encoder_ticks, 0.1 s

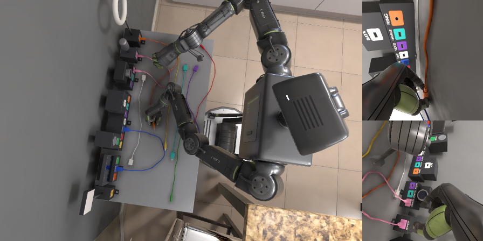R joints 63 72 -78 120 40 -36 -11, 508 -272 156, 62 -29 -73, 43 90 1, 20, tips 15 22 124, 15 71 125, 6 44 74, -10 40 66, -21 39 59. L joints 51 -16 -83 45 -5 -108 52, 500 26 10, -10 80 -59, -99 -15 -4, 8, tips 13 -31 124, 15 -63 126, 7 -44 74, -10 -40 66, -22 -39 59. Torso joints 444. Base. Camera 340 145 1131, 2 -14 -99, -99 -15 1
2762,2872,1164,3418,2501,1636,1924,20,15,22,124,15,71,125,6,44,74,-10,40,66,-21,39,59,2628,1862,1104,2559,1988,821,2639,8,13,-31,124,15,-63,126,7,-44,74,-10,-40,66,-22,-39,59,444,0,0,2048

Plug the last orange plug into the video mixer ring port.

2762,2872,1164,3418,2501,1636,1924,20,15,22,125,15,72,126,6,44,74,-10,41,66,-21,39,59,2626,1862,1104,2555,1989,826,2641,0,15,-37,124,16,-57,126,7,-44,73,-10,-40,66,-21,-39,60,444,0,0,2048
